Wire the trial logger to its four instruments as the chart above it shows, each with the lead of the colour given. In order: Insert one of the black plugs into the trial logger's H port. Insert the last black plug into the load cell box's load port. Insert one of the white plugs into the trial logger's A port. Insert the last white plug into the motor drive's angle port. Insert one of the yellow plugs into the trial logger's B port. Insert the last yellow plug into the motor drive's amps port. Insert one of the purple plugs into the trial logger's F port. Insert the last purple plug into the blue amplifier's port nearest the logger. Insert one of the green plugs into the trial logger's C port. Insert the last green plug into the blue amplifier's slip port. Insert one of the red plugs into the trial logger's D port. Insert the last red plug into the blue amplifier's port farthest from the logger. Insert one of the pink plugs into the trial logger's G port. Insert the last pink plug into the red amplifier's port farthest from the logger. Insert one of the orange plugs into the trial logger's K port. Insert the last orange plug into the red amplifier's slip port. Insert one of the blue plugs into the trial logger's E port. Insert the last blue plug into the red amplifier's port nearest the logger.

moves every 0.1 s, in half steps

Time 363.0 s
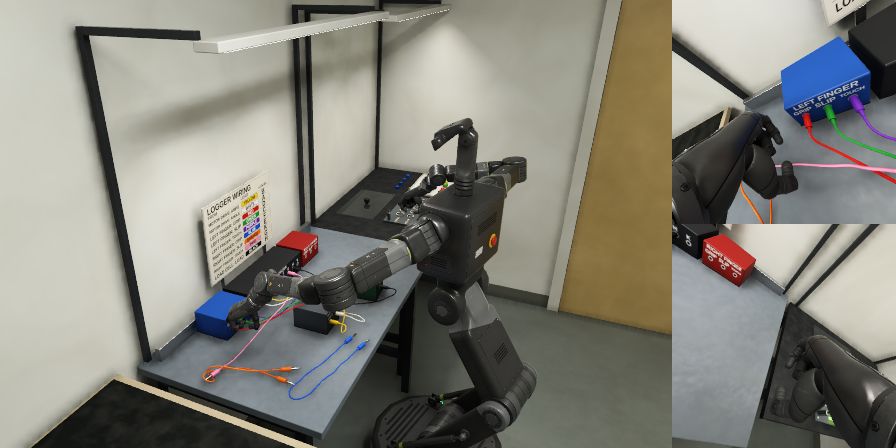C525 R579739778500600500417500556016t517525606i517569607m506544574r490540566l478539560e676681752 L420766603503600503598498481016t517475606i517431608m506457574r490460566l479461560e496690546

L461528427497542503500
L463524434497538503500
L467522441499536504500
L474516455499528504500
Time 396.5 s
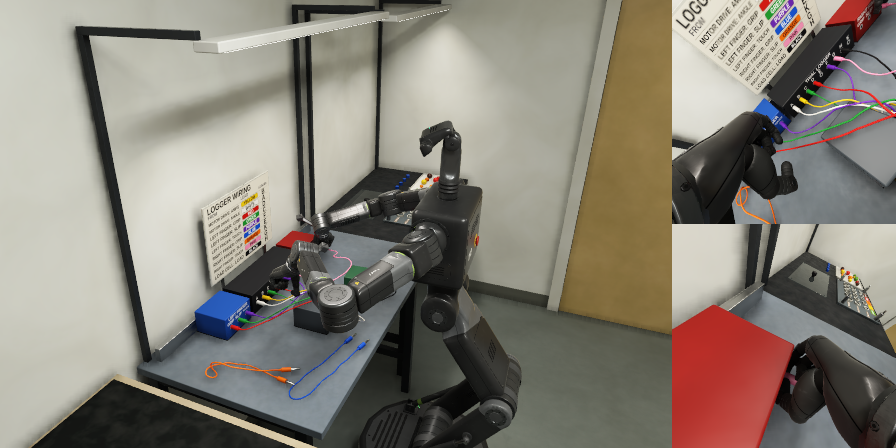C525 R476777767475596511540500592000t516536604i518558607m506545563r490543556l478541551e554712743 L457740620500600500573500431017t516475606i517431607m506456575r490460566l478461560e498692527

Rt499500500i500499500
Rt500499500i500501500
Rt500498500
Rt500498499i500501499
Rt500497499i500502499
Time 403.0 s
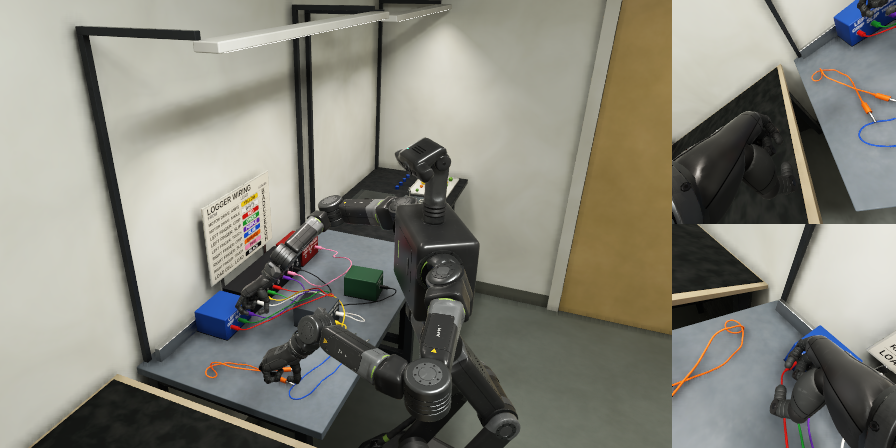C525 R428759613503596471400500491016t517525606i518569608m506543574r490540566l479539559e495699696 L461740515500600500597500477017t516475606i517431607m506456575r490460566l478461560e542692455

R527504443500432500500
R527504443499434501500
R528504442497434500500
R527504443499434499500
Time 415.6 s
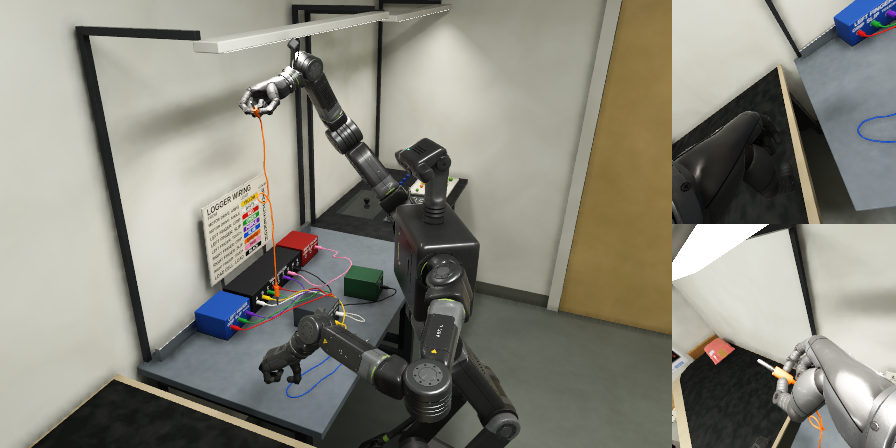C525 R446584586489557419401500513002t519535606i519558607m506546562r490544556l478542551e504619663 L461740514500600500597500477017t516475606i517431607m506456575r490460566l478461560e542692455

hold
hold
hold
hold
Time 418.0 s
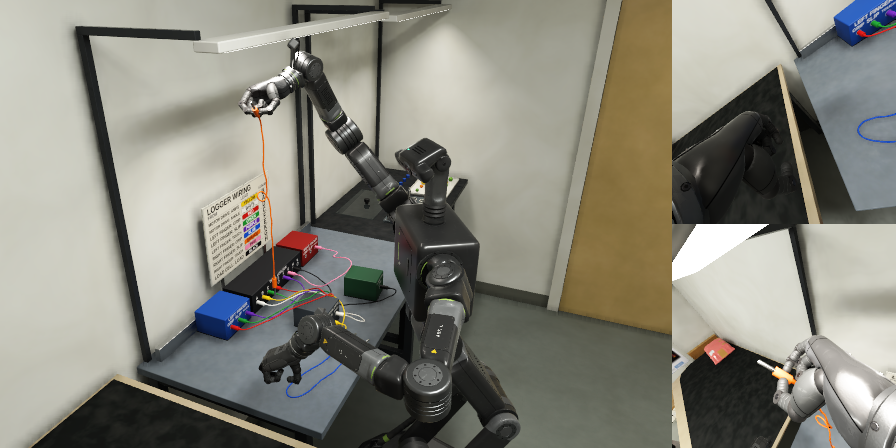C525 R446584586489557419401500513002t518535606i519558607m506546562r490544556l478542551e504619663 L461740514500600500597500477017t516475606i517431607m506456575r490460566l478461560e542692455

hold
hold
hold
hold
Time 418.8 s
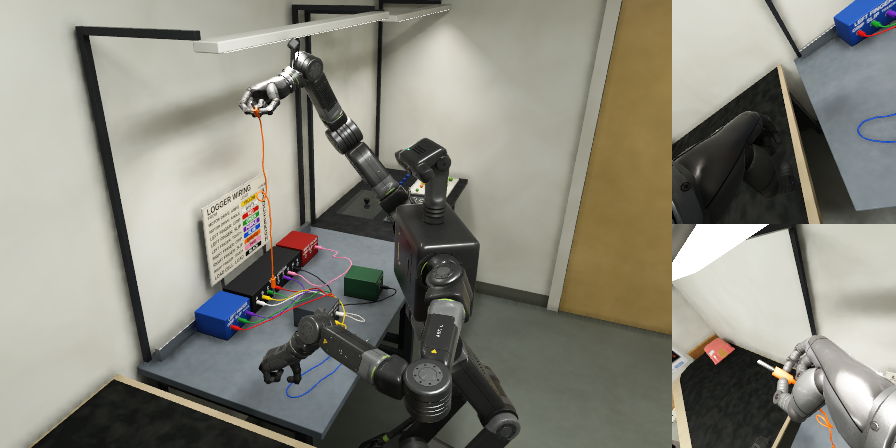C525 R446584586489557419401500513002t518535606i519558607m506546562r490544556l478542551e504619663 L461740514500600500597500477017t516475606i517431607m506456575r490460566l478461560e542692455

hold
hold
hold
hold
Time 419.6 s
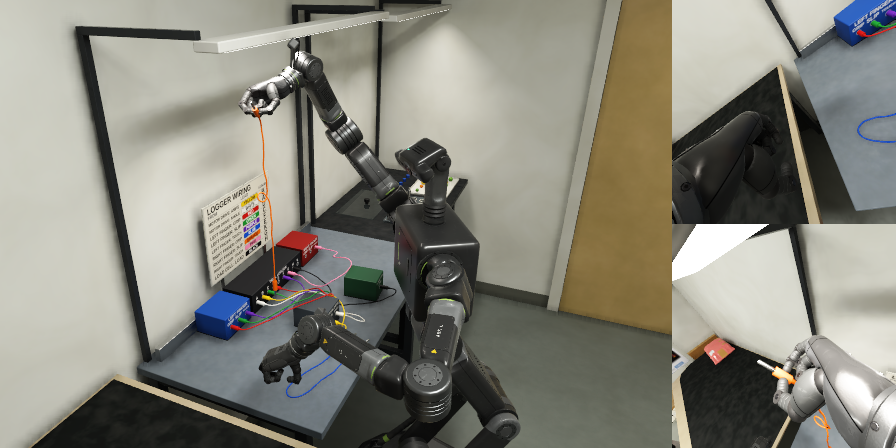C525 R446584586489557419401500513002t518535606i519558607m506546562r490544556l478542551e504619663 L461740514500600500597500477017t516475606i517431607m506456575r490460566l478461560e542692455

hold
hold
Re506494503
Re517486505
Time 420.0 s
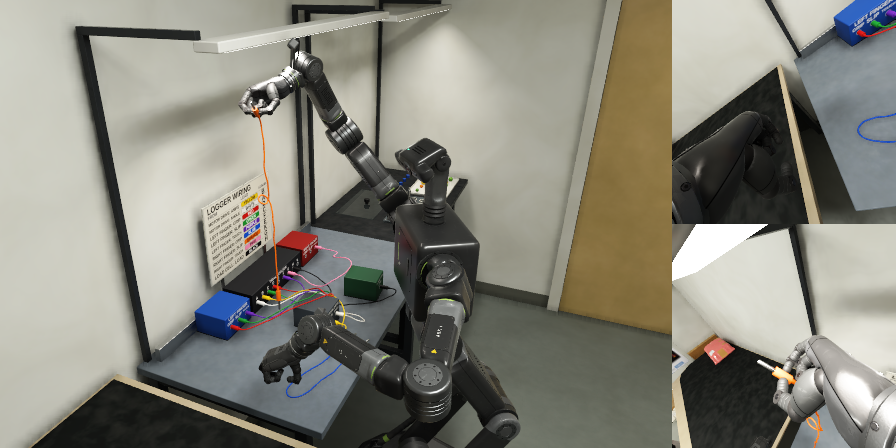C525 R446584586489557419401500513002t518535606i519558607m506546562r490544556l478542551e504618663 L461740514500600500597500477017t516475606i517431607m506456575r490460566l478461560e542692455

Re529480507
R502498504e534478507
Re536476505
Re537476501
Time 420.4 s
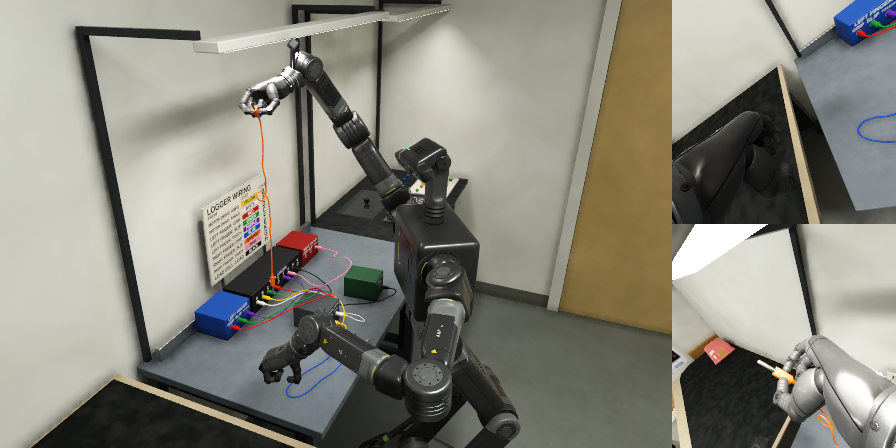C525 R446584586489557419401500513001t518535606i519558607m506546562r490544556l478542551e511614664 L461740514500600500597500477017t516475606i517431607m506456575r490460566l478461560e542692455

Re537476498
Re537478495
Re536478492
Re535478488
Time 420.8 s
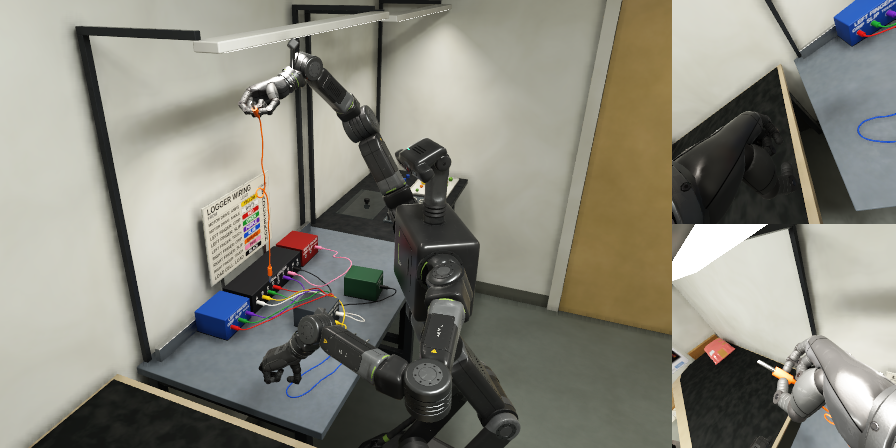C525 R446584586489557419401500513001t518535606i519558607m506546562r490544556l478542551e518610664 L461740514500600500597500477017t516475606i517431607m506456575r490460566l478461560e542692455

R503498503500502500500e533480487
Re533480484
Rt499508496e533482481
hold
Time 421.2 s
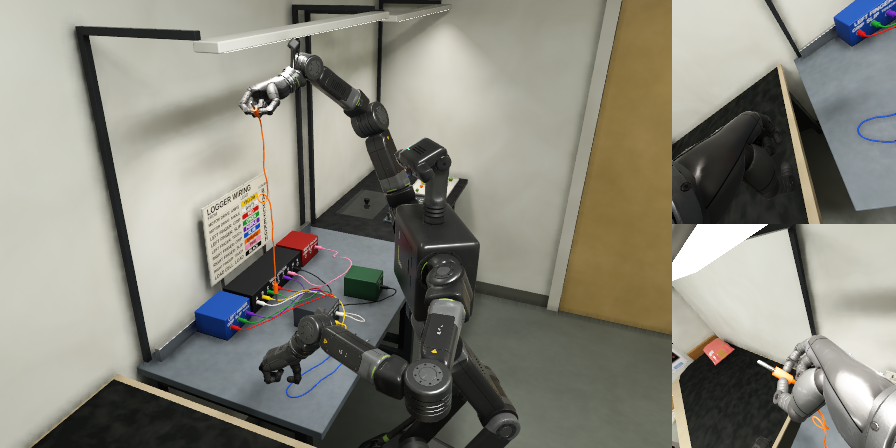C525 R446584586489557419401500514001t518535606i519558607m506546562r490544556l478542551e525606661 L461740514500600500597500476017t516475606i517431607m506456575r490460566l478461560e542692455

Re512494492
R500498506
hold
hold
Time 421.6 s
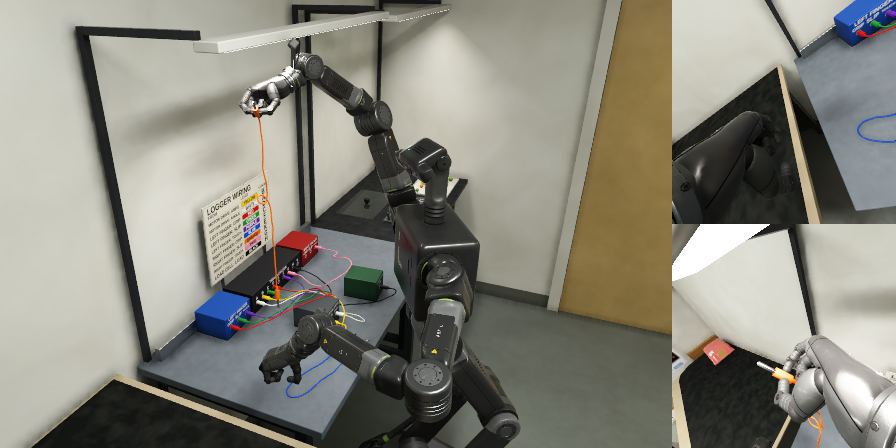C525 R446584586489557419401500514001t517535605i519558607m506546562r490544556l478542551e527605660 L461740514500600500597500476017t516475606i517431607m506456575r490460566l478461560e542692455

hold
hold
hold
hold
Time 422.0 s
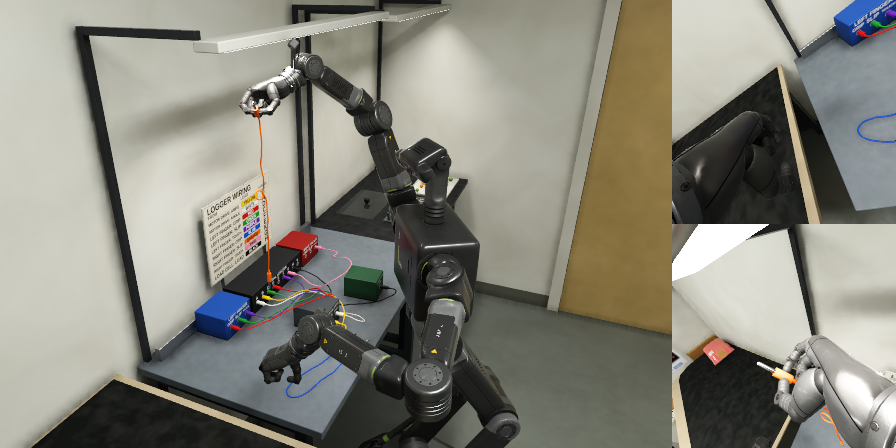C525 R446584586489557419401500514001t517535605i519558607m506546562r490544556l478542551e527605660 L461740514500600500597500476017t516475606i517431607m506456575r490460566l478461560e542692455

hold
hold
hold
hold
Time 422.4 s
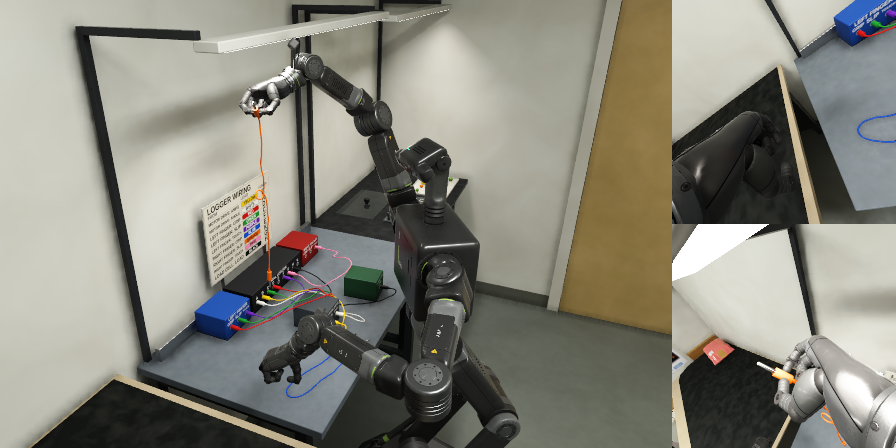C525 R446584586489557419401500514001t517535605i519558607m506546562r490544556l478542551e527605660 L461740514500600500597500477017t516475606i517431607m506456575r490460566l478461560e542692455

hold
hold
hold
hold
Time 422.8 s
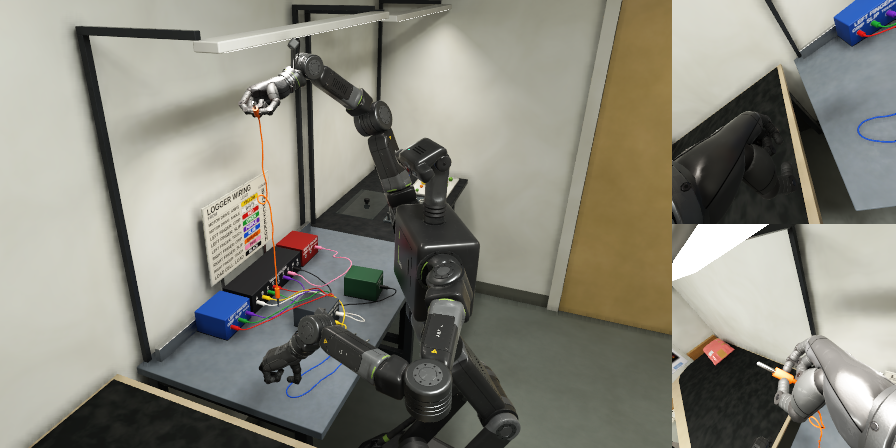C525 R446584586489557419401500514001t517535605i519558607m506546562r490544556l478542551e527605660 L461740514500600500597500477017t516475606i517431607m506456575r490460566l478461560e542692455

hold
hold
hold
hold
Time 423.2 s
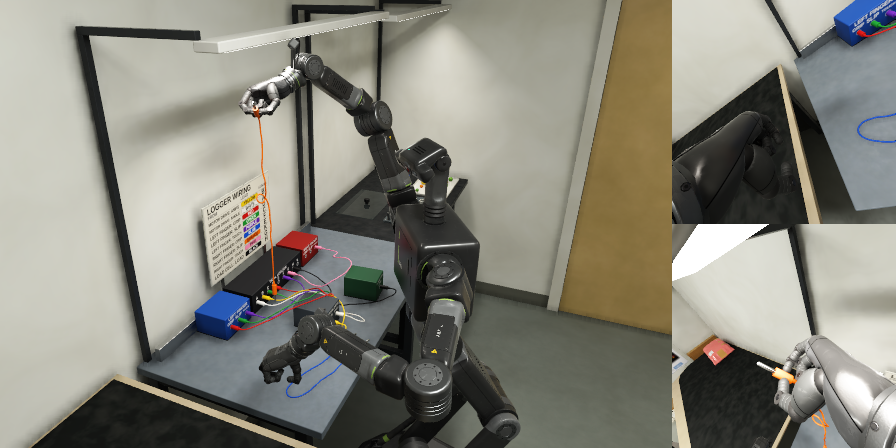C525 R446584586489557419401500514001t517535605i519558607m506546562r490544556l478542551e527605660 L461740514500600500597500477017t516475606i517431607m506456575r490460566l478461560e542692455

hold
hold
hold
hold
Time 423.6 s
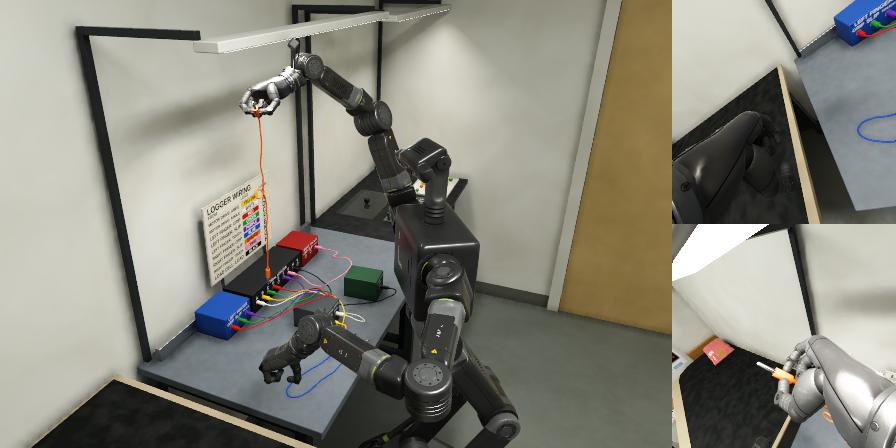C525 R446584586489557419401500514001t517535605i519558607m506546562r490544556l478542551e527605660 L461740514500600500597500477017t516475606i517431607m506456575r490460566l478461560e542692455

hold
Rt502508497
hold
hold
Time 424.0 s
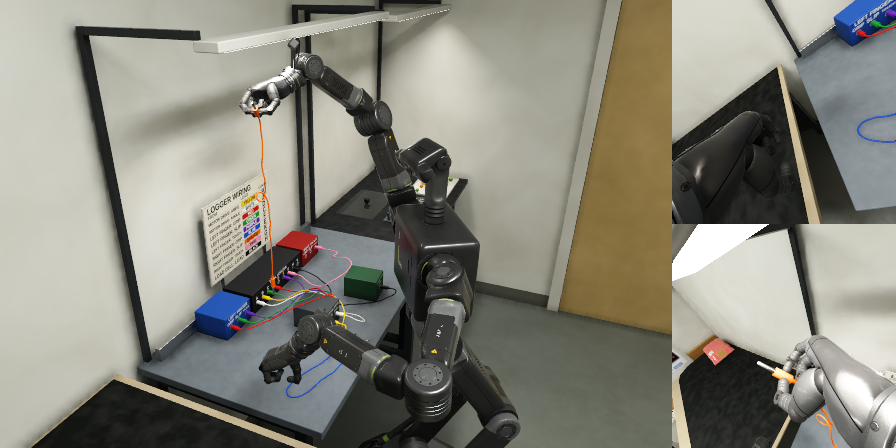C525 R446584586489557419401500514002t517535606i519558607m506546562r490544556l478542551e527605660 L461740514500600500597500477017t516475606i517431607m506456575r490460566l478461560e542692455

hold
hold
hold
hold
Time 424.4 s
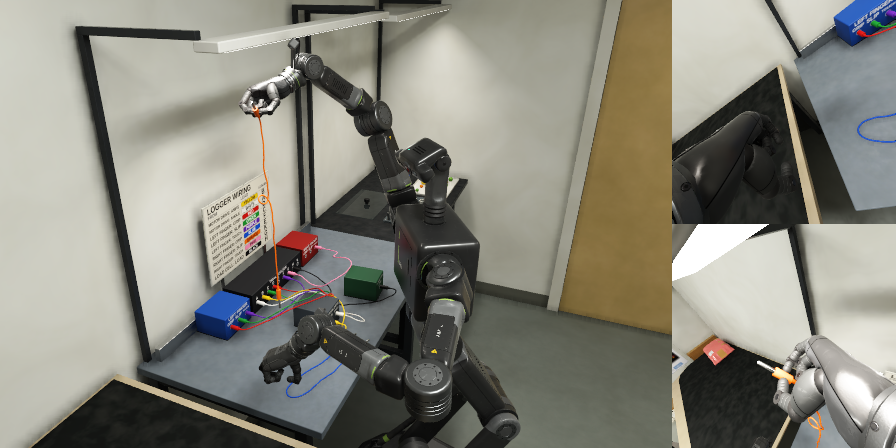C525 R446584586489557419401500514002t518535606i519558607m506546562r490544556l478542551e527605660 L461740514500600500597500477017t516475606i517431607m506456575r490460566l478461560e542692455

hold
hold
hold
hold
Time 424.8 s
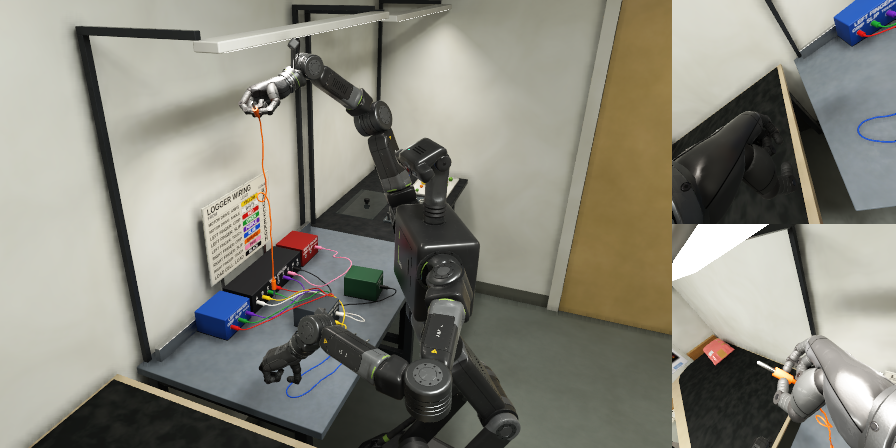C525 R446584586489557419401500514002t518535606i519558607m506546562r490544556l478542551e527605660 L461740514500600500597500477017t516475606i517431607m506456575r490460566l478461560e542692455

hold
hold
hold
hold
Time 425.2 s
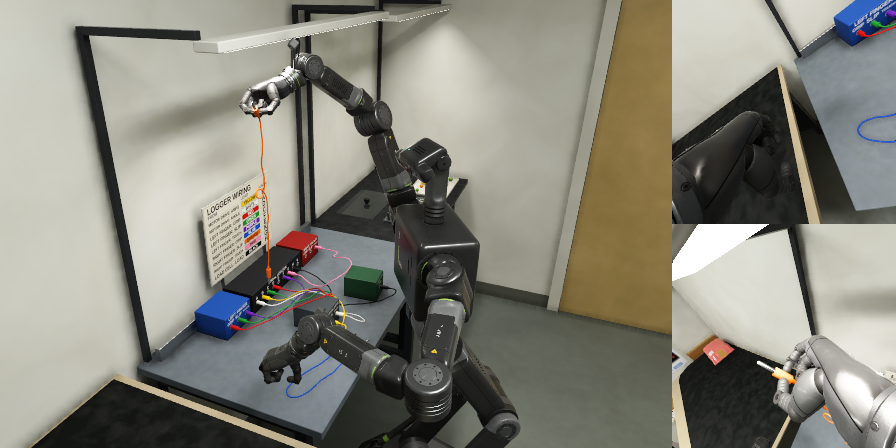C525 R446584586489557419401500514002t518535606i519558607m506546562r490544556l478542551e527605660 L461740514500600500597500477017t516475606i517431607m506456575r490460566l478461560e542692455

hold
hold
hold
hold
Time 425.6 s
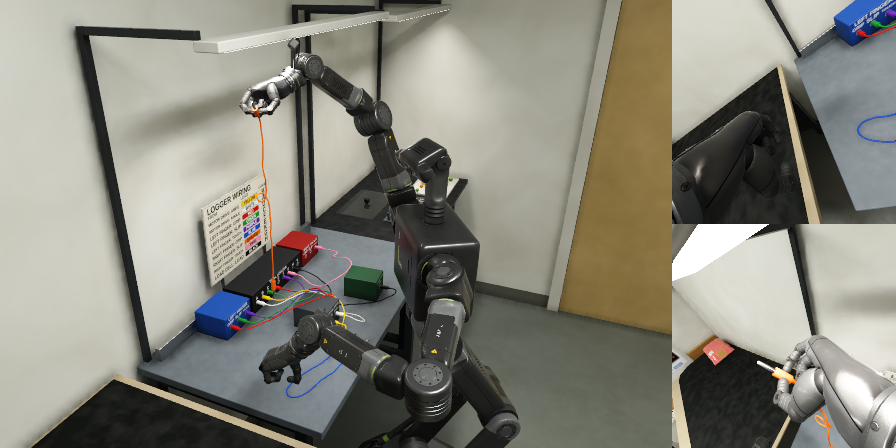C525 R446584586489557419401500514002t518535606i519558607m506546562r490544556l478542551e527605660 L461740514500600500597500477017t516475606i517431607m506456575r490460566l478461560e542692455

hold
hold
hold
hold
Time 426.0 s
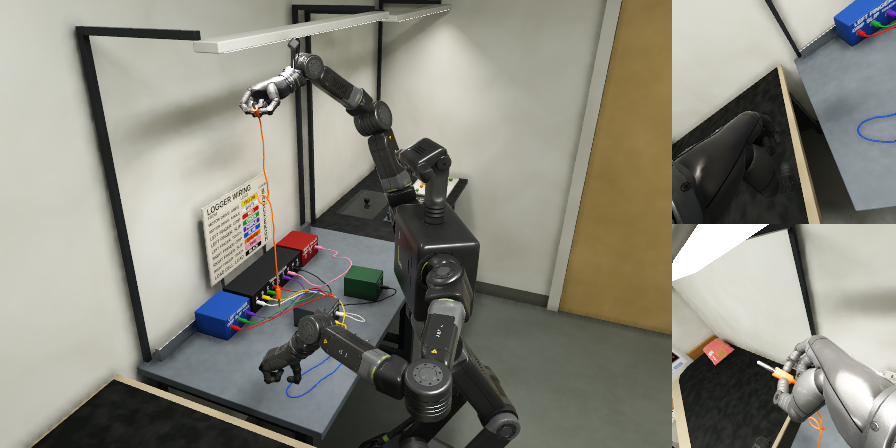C525 R446584586489557419401500514002t518535606i519558607m506546562r490544556l478542551e527605660 L461740514500600500597500477017t516475606i517431607m506456575r490460566l478461560e542692455

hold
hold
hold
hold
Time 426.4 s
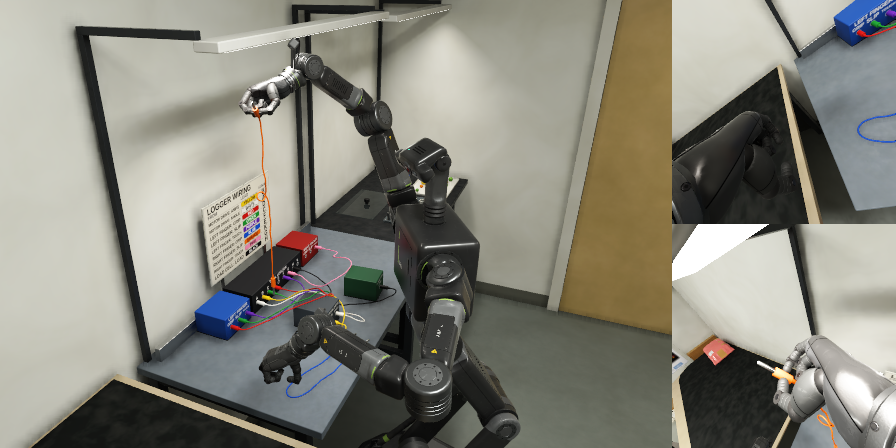C525 R446584586489557419401500514002t518535606i519558607m506546562r490544556l478542551e527605660 L461740514500600500597500477017t516475606i517431607m506456575r490460566l478461560e542692455

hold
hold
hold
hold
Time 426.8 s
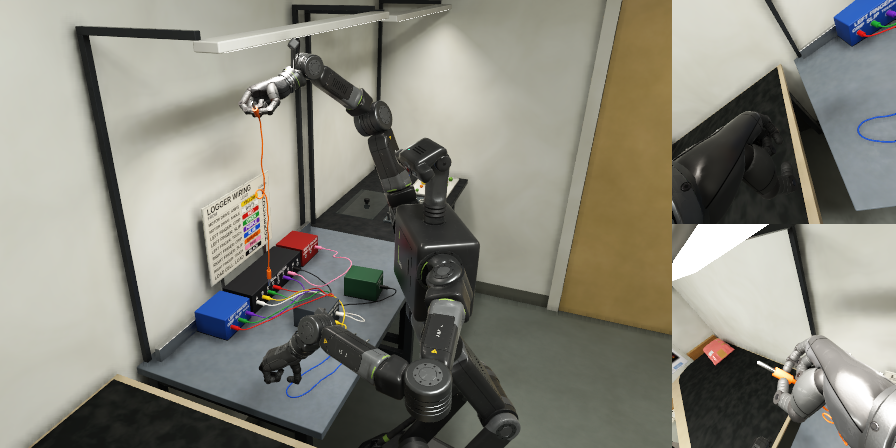C525 R446584586489557419401500514002t518535606i519558607m506546562r490544556l478542551e527605660 L461740514500600500597500477017t516475606i517431607m506456575r490460566l478461560e542692455

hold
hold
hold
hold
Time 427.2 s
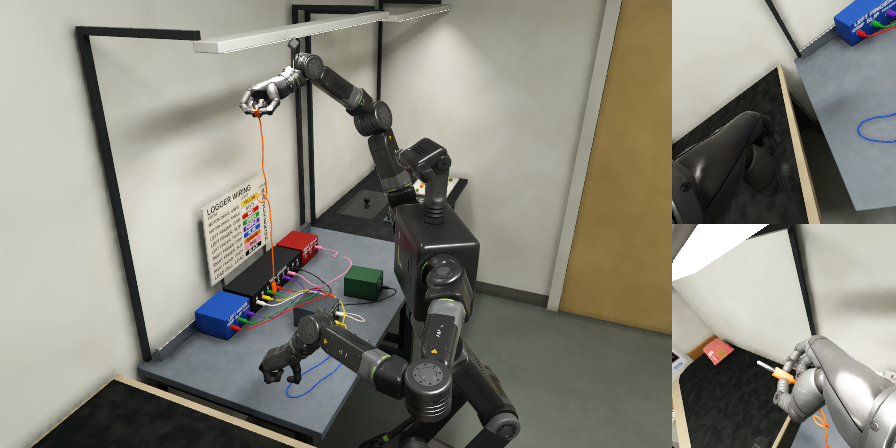C525 R446584586489557419401500514002t518535606i519558607m506546562r490544556l478542551e527605660 L461740514500600500597500477017t516475606i517431607m506456575r490460566l478461560e542692455

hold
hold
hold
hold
